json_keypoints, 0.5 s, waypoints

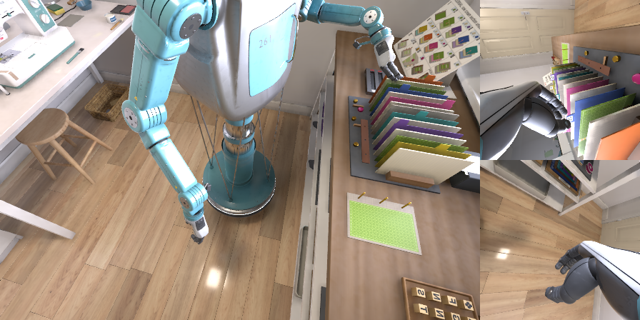R 144 -444 619, -51 -21 -84, 86 -24 -46, 40, tips 15 19 125, 21 74 125, 4 75 126. L 426 406 947, 74 29 -61, -39 92 -3, 10, tips 15 -34 124, 21 -59 125, 4 -59 125. Base. Camera 441 -514 1464, -35 42 -84, 77 64 0
{"right": {"points": [205.2, -419.3, 719.7, 118.7, -436.9, 633.0, 170.1, -451.0, 605.4], "thumb": [14.9, 19.4, 124.6], "index": [21.1, 74.2, 125.3], "middle": [4.1, 74.5, 125.6]}, "left": {"points": [337.0, 371.3, 1019.6, 419.9, 419.8, 946.1, 431.4, 392.5, 947.0], "thumb": [15.0, -34.4, 124.2], "index": [21.0, -59.0, 125.2], "middle": [4.2, -59.1, 125.3]}, "base": [0.0, 0.0, 0.000]}

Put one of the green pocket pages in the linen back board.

{"right": {"points": [205.1, -419.3, 719.6, 118.4, -436.8, 633.1, 170.2, -451.1, 605.2], "thumb": [14.9, 18.8, 124.9], "index": [21.1, 73.9, 126.0], "middle": [4.2, 74.7, 125.6]}, "left": {"points": [333.2, 374.1, 970.4, 415.0, 424.5, 897.1, 427.0, 397.3, 897.7], "thumb": [15.7, -34.0, 123.7], "middle": [4.2, -59.3, 125.5]}, "base": [-0.2, 0.1, 0.000]}
